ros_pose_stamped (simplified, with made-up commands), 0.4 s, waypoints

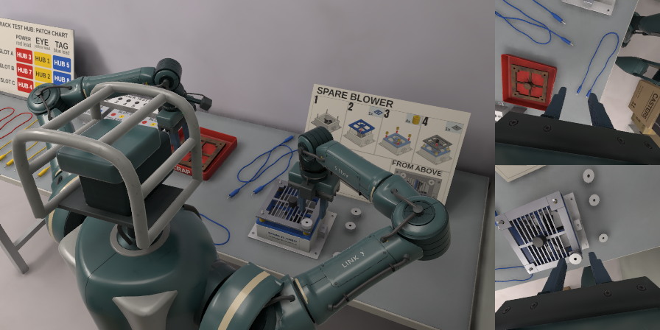R 430 -96 147, 1 2 -100, 13 -99 -1, 42. L 378 279 223, 1 0 -100, -98 -22 -1, 42. Base. Camera -224 -486 968, 56 50 -66, 62 -78 -7
right_pose: {position: {x: 0.4296, y: -0.0961, z: 0.1469}, orientation: {x: -0.998, y: -0.064, z: -0.004, w: 0.008}}
right_gripper: {position: 0.0419}
left_pose: {position: {x: 0.3784, y: 0.2795, z: 0.2231}, orientation: {x: -0.780, y: 0.626, z: -0.003, w: 0.001}}
left_gripper: {position: 0.0419}
base: {forward: 0.0000, left: 0.0000, turn_left: 0.000}

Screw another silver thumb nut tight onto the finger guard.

right_pose: {position: {x: 0.4975, y: -0.1297, z: 0.1388}, orientation: {x: -0.908, y: -0.419, z: -0.004, w: 0.006}}
left_pose: {position: {x: 0.3783, y: 0.2794, z: 0.2232}, orientation: {x: -0.779, y: 0.627, z: -0.003, w: 0.002}}
base: {forward: -0.0001, left: -0.0001, turn_left: 0.000}
